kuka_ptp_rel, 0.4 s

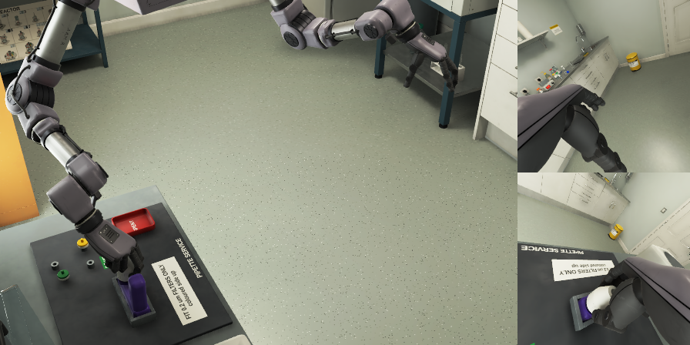R joints -7 39 89 60 -51 -37, 421 -460 855, 0 -1 -100, 89 46 -1, 32, tips 14 24 124, 23 72 125, 5 70 124, -12 42 56, -28 39 51. L joints 19 20 99 3 -78 33, 577 428 1061, 13 -4 -99, -86 -50 -9, 96, tips 15 12 123, 26 -105 124, 5 -106 125, -16 -106 122, -40 -102 103. Torso joints 585. Base. Camera 1515 -969 1990, -61 52 -60, 66 75 -2

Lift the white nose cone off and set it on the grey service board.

R: PTP_REL {A1 19.28, A2 -3.08, A3 -21.15, A4 8.61, A5 -32.41, A6 -50.87}
R: GRIP(17.3)
L: PTP_REL {A1 -0.03, A2 -0.10, A3 0.03, A4 -0.07, A5 -0.01, A6 0.01}
